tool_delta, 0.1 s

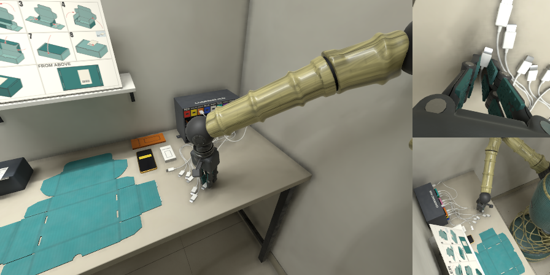R 9 504 470, 11 99 13, -80 1 60, 15. Base. Camera 532, 0 56 83, 100 0 0

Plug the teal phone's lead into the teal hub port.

R482502476500501507485
